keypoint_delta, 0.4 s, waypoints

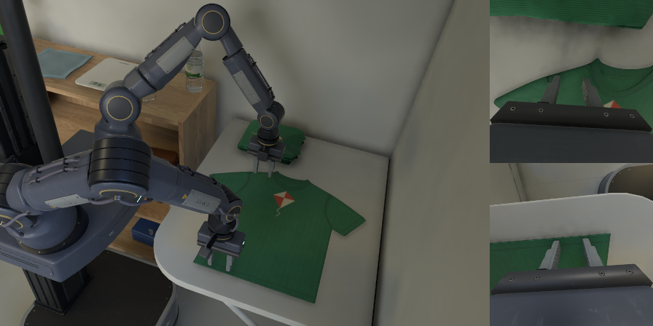R 4 900 648, 0 100 -1, -95 0 32, 40. L 131 900 1023, 0 100 0, 94 0 -33, 39. Base. Camera 1684, 5 65 76, 100 -8 0

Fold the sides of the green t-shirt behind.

R500509500500499500500500500 L500509500500501499500501499 B500500500
